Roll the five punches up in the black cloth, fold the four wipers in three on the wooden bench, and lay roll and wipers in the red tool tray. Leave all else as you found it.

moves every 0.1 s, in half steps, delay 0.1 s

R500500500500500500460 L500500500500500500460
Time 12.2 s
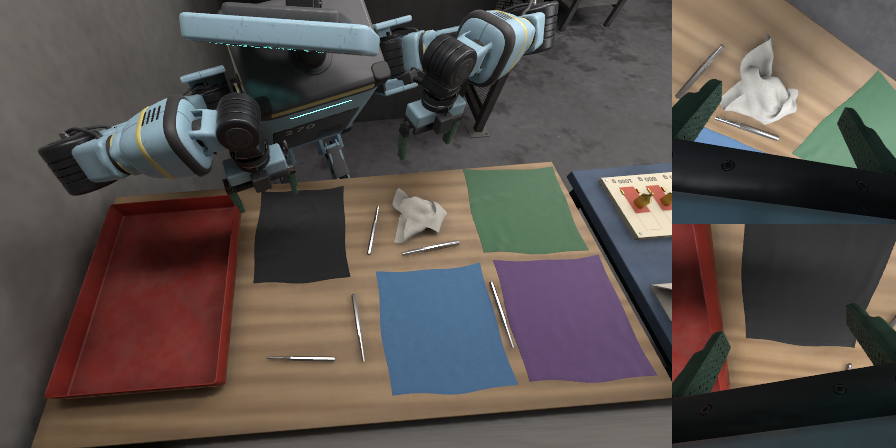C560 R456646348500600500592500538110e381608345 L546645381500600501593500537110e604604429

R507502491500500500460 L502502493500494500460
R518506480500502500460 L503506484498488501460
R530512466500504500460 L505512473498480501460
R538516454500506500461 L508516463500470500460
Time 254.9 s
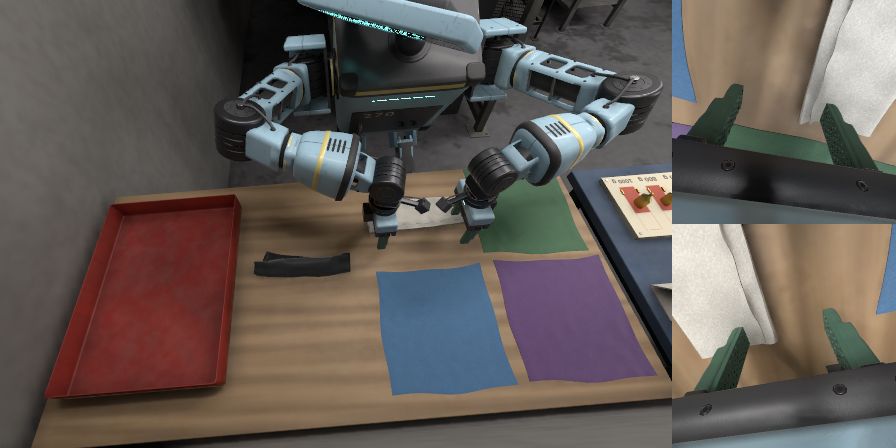C560 R519682344500600500508500400063e447612367 L572682348500600500493500600066e640616381

R499486451 L511484453
R500490447 L511488449
R500496447e519502493 L512496446e485498493
R501502446 L512504446
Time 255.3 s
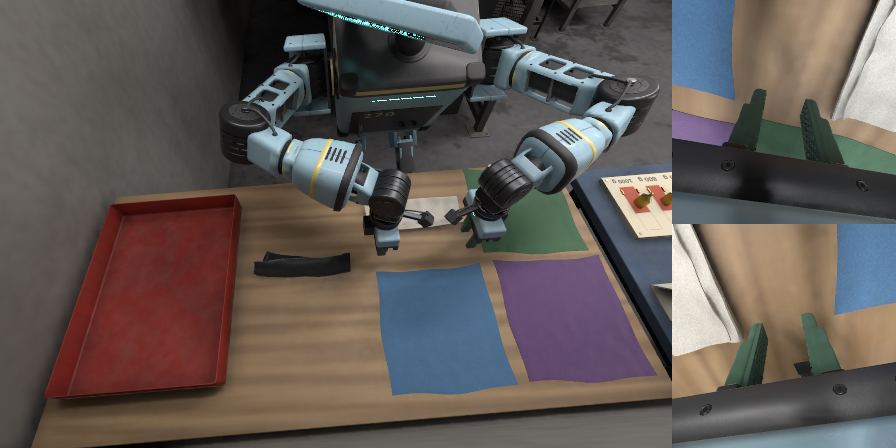C560 R519680334500600500508500400034e450613366 L574680338500600501493499600034e639617379

R501506446 L513506448
R499510451 L511510455
R500510460 L509508460
R499506468 L507506468
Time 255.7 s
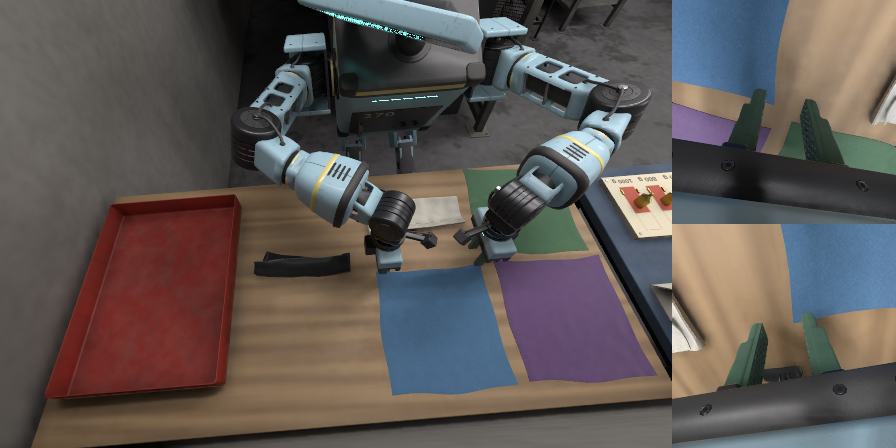C560 R519681323500600501508501400034e455615364 L576681327500600501493499600034e635618377

R500504477 L504506477
R500502487 L504502488
hold
R500500500 L500500500
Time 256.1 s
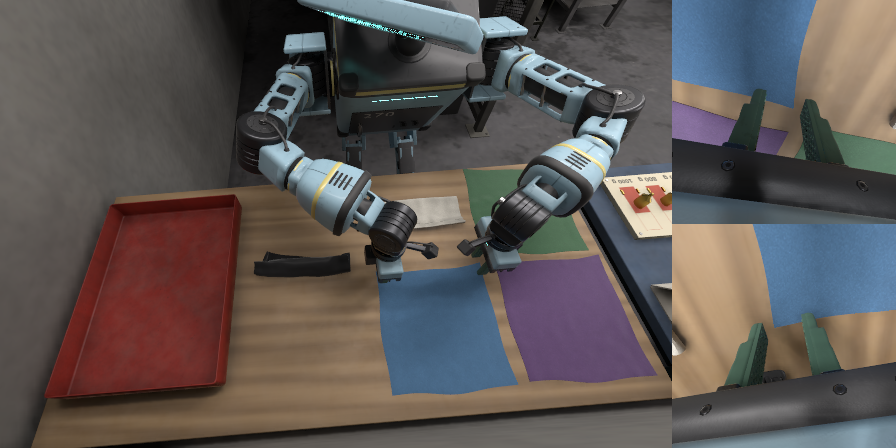C560 R519682318500600500508500400034e457617363 L578682323500600501493499600034e633620376

hold
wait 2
R500504500500502500500 L500504500498498501500
R502510499497504499500 L502510499497496499500
R502516499497504499500 L502516499497494499500
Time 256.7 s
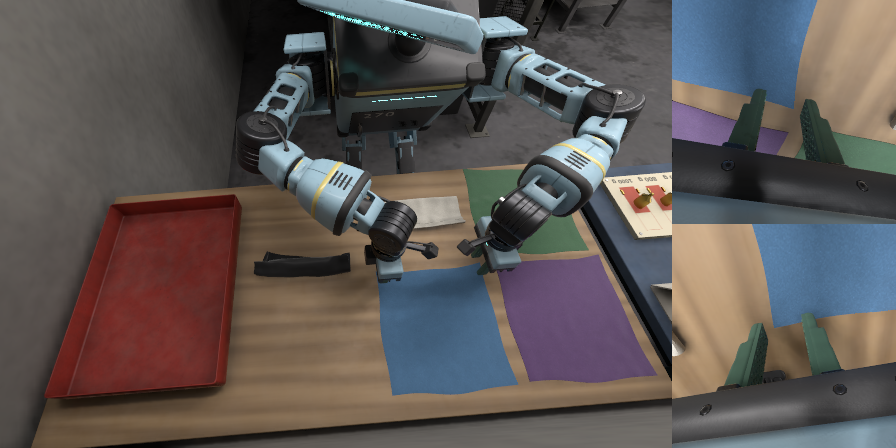C560 R519682318500600500507500400034e457617363 L577683323500600500492500600034e633620376

R501520497497504499500 L500520500498492501500
R501522497496506500500 L502522499496492501500
R502520499496506501500 L504520499496494500500
R502514499498504501500 L502516499497494499500
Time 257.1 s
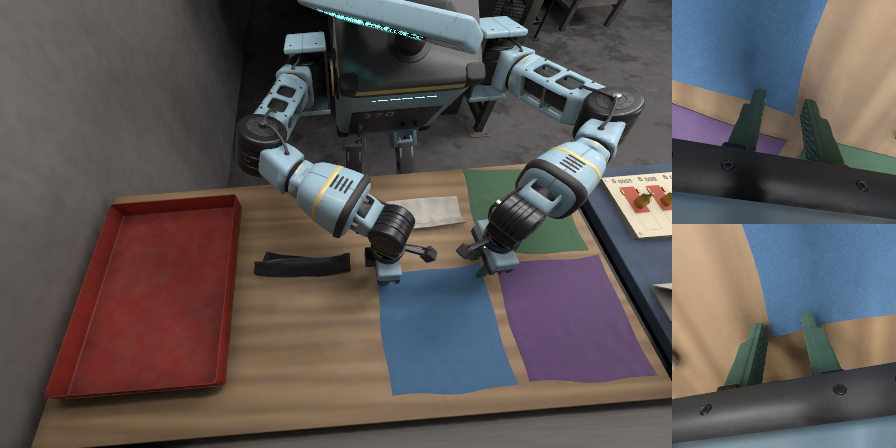C560 R519686318500600497503497400034e457619362 L578687323500600498487502599034e634621376

R501510497 L499510498
R499506498499502498500
hold
hold
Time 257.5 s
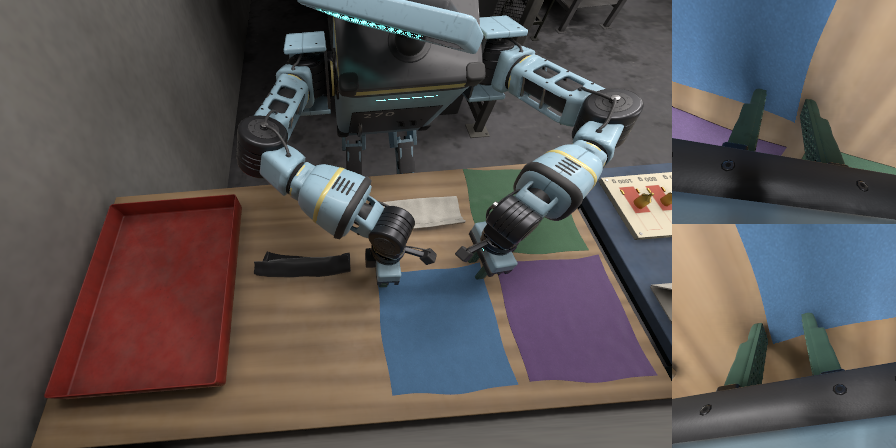C560 R519688318501600497501497400034e457620362 L578689322501600496484504599034e634622376

L500504500
hold
L500504500
hold
hold
R500504500500500500496 L500504500500500500496
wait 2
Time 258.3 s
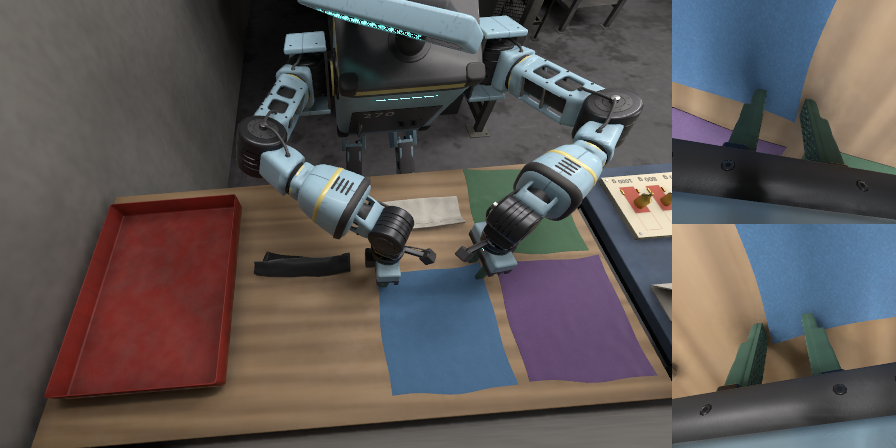C560 R519688318501600497501497400030e457620362 L578689323501600497484503599031e634622376

R499504498500500500496 L501504497498500501496
hold
R500504500501500502496 L501504497500500500496
hold
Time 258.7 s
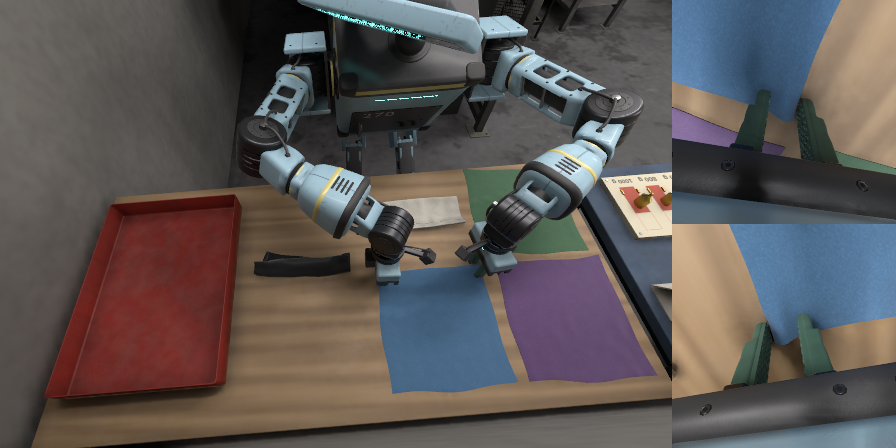C560 R519688318501600496501496400023e457620362 L578689323500600496484504599024e634622376

R500504500500500500496 L501504497500500500496
hold
L500504500500500500497
L500504500500500500490
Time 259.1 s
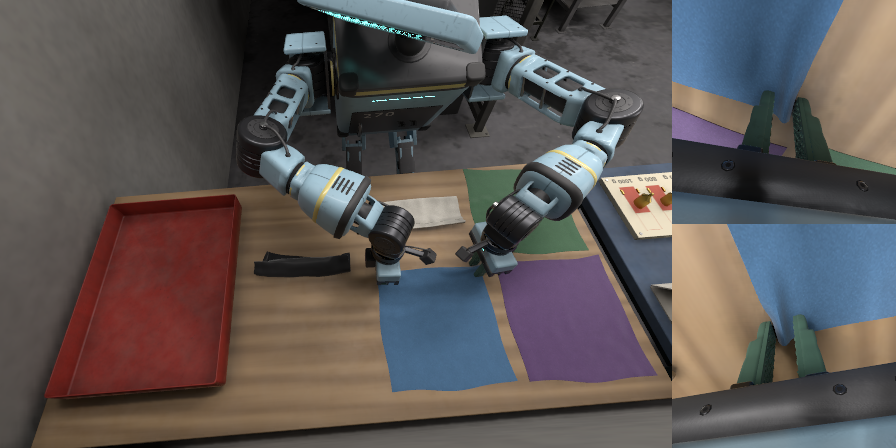C560 R519688318500600496501496400019e457620362 L578689322500600496484504599017e634623376

hold
L501504502500500500510
hold
hold
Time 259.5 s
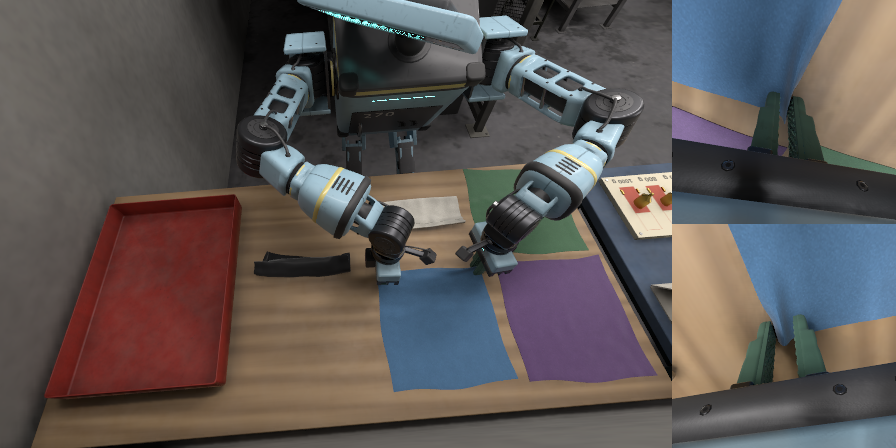C560 R519688318500600496501496400019e457620362 L578689322500600495484505599017e634622376

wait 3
R498504501502500499497 L500504500502500499497
hold
R500506500501500502497 L500504500500500500497
R501506502501500502500
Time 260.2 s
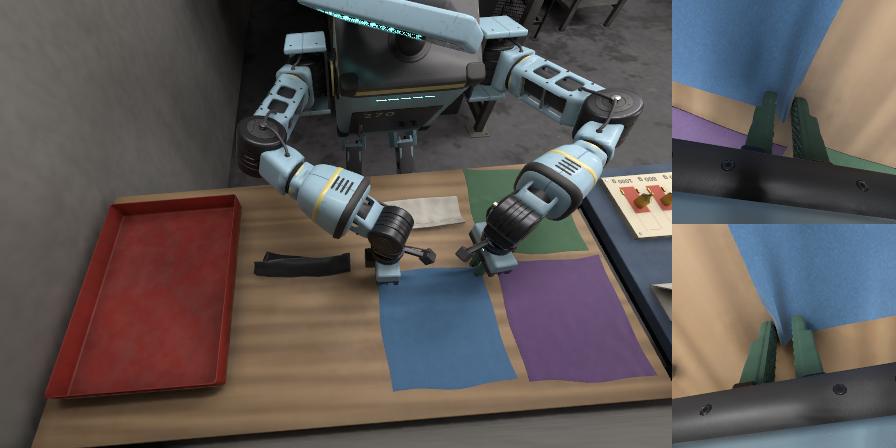C560 R519688318501600496501496400016e456620362 L578689322501600496484504599016e634622376

R501506502502500499497 L501504502503500501497
R498506501502500499500
R498506501503500501497 L500504500500500500497
hold
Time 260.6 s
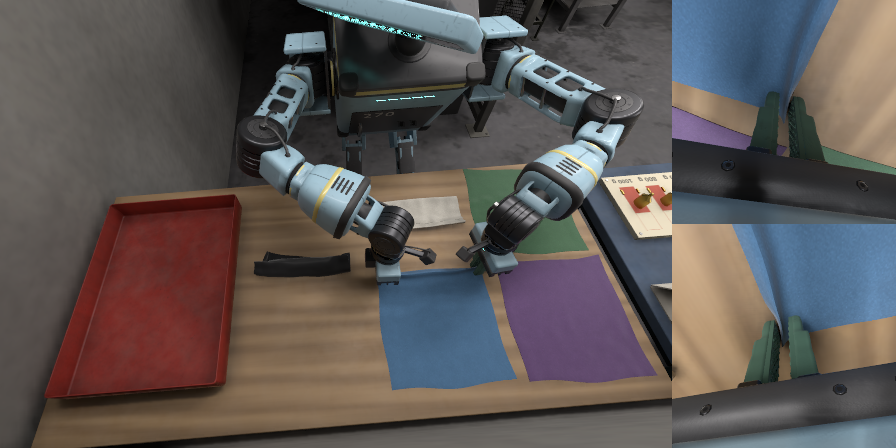C560 R519688318501600496501496400011e457620362 L578689322500600496484504599011e634623376

R501506502500500500497 L500506500500500500497
hold
hold
hold
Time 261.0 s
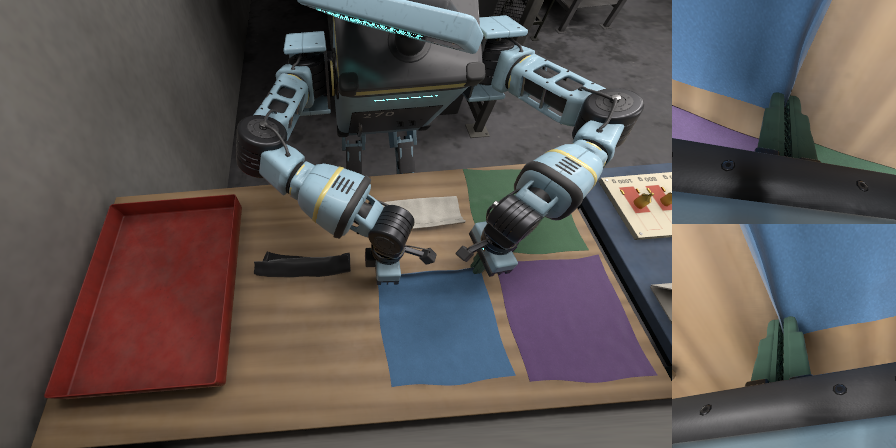C560 R519688318500600495501495400003e457620362 L578689322500600495484505599003e634623376

hold
R500506500503500501506 L500506500502500499506
hold
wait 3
R498500507497498499500 L498500507498502501500
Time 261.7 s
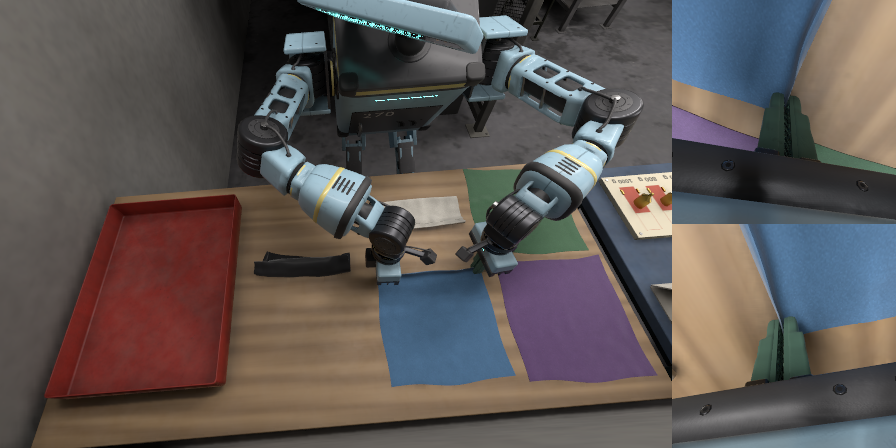C560 R519688318500600496501496400003e457620362 L578689322501600496484504599003e634623376

R497494516 L499492515
R498486524496498500500e486480507 L498484524496502500500
R498482530494498500500e483474511 L498480529493504498500
R498484535494498500500 L497484533494504500500
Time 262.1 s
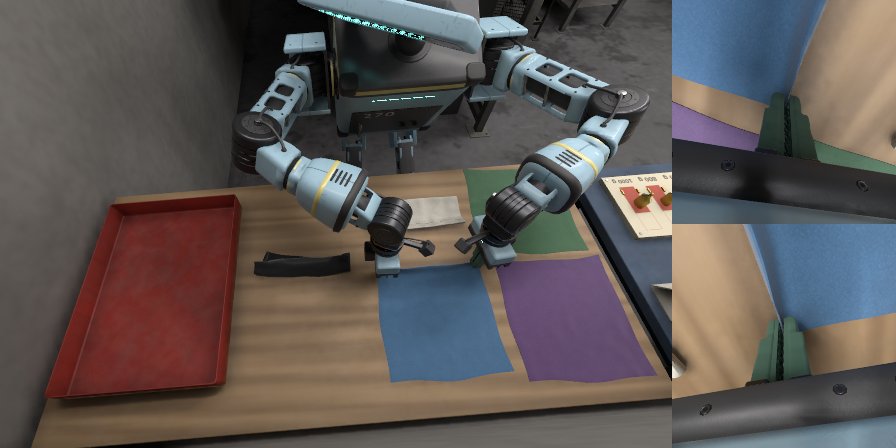C560 R519686322500600493502493400003e454618363 L578687326501600493485507599003e636621377

R496492536 L496490536496502501500
R496494536497498499500 L497494537497502499500
R497496537 L497496537e512488510
R497496539498500501500 L499496537498502501500e513484512
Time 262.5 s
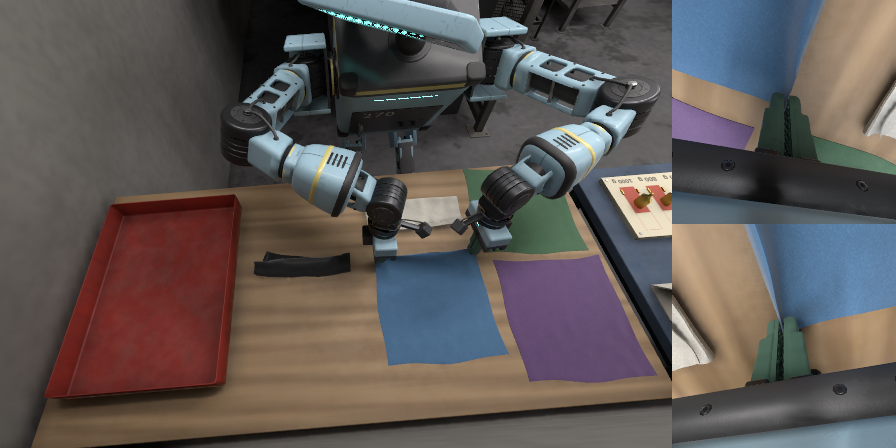C560 R518684330501599490503490401003e450614366 L577685334501599490488511599003e641618380

R497496537498500501500 L499496537498502501500e516486513
R497496537498498501500 L497496539e512492510
R497496537498498501500 L497498537497500499500
R497496533 L497498533
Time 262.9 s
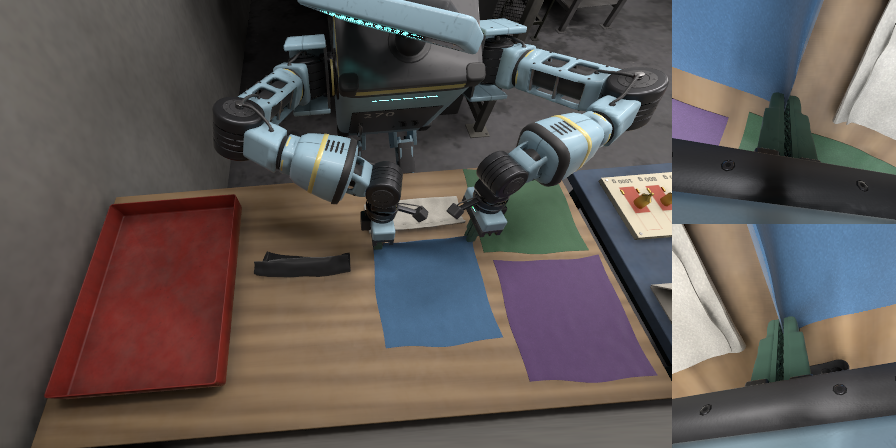C560 R518683338501599488504488401003e447612367 L577684342501599488488512599003e644615383

R498496529497500499500 L498496529
R498498522 L498496522500502500500
R497500516e498488505 L498498518
R499500509e501494502
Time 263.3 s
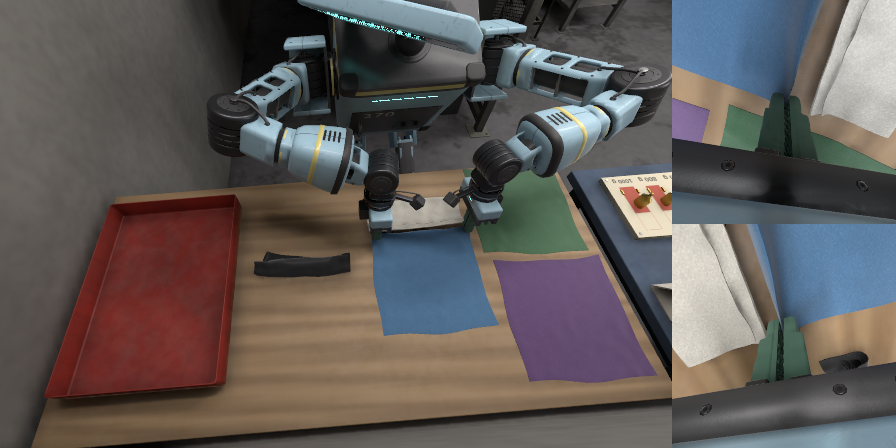C560 R517682344501599486504486401003e444611369 L576683348501599487489513599003e645614384

Re500500500
hold
L500500500498500501500
hold
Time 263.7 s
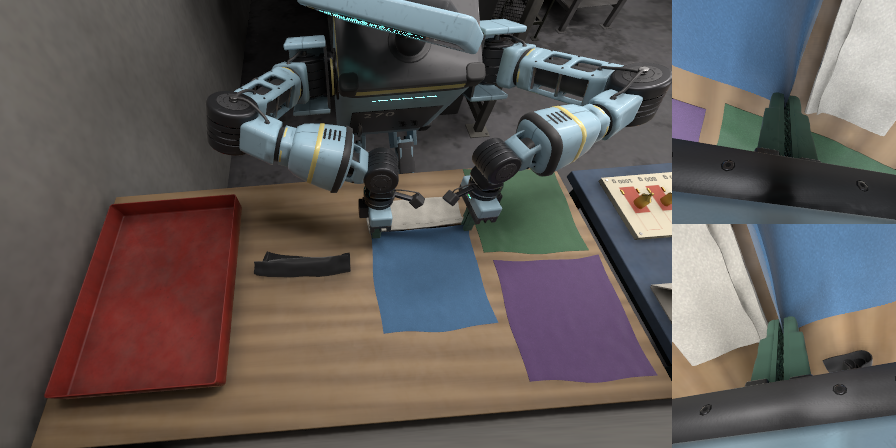C560 R517682344501599487504486401003e444610369 L576683349501599487489513599003e646614384

hold
R502494493505500502500 L502496493506500500500
R501488487513498501500 L501488487515502499500
R501482478520498501500 L501482480522502501500
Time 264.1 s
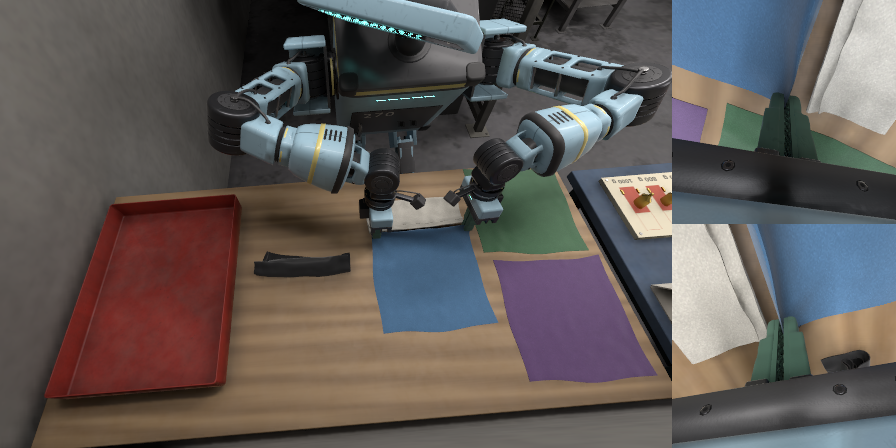C560 R517681344500599489504489401003e445610369 L576682348501599489489511599003e646614384

R501478474524498502500 L501478474524502502500
R503480469527498503500 L503478469524502502500
R504484464527498503500 L503484467526502501500
R503488463524498502500 L501488463524502502500
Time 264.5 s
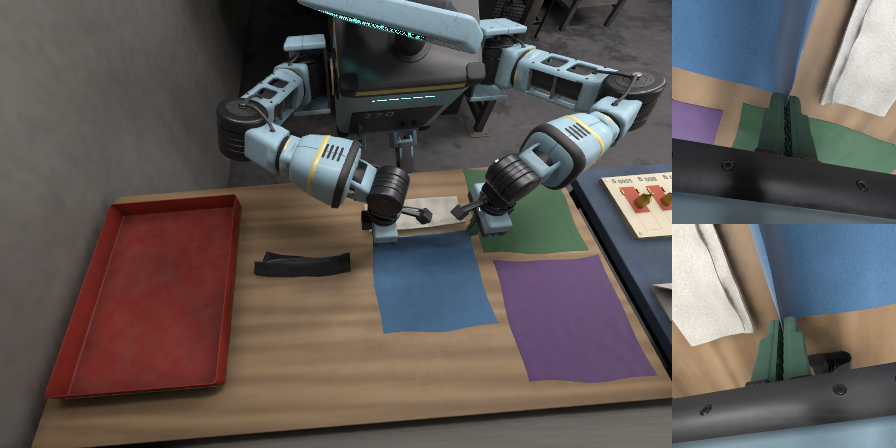C560 R518677338499600508506508401003e449612367 L577678342500600508491492599003e641615381

R503492463522498502500 L503490461522502502500
R503496463522498502500 L503496463522502502500
R503502461520498501500 L505502462522502501500
R503508461520498501500 L504508460520502501500
